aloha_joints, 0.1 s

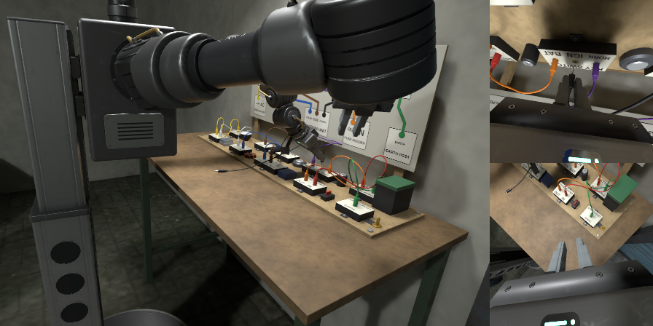R joints 115 71 -89 119 -74 24 87, 467 -344 278, 26 46 -85, 87 -49 0, 20. L joints 100 -2 -125 81 -45 -30 -16, 696 -4 86, 72 -11 -69, 15 99 0, 11. Torso joints 738. Base. Camera -32 -836 415, 43 84 -33, 90 -43 6
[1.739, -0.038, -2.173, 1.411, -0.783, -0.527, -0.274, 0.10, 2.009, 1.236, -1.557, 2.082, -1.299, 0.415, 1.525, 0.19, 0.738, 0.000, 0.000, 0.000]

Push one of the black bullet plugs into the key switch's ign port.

[1.739, -0.036, -2.173, 1.415, -0.783, -0.529, -0.273, 0.00, 2.009, 1.236, -1.556, 2.082, -1.298, 0.415, 1.525, 0.19, 0.738, 0.000, 0.000, 0.000]
